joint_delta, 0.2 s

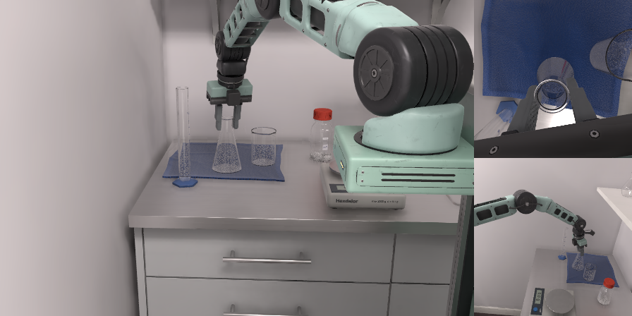R joints 63 69 -6 51 6 46 1, 525 -793 132, 9 -23 -97, -93 -36 0, 37. Torso joints 877. Camera 416 651 509, 5 -95 -31, -100 -6 0

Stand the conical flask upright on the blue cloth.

R500500500501500499500538
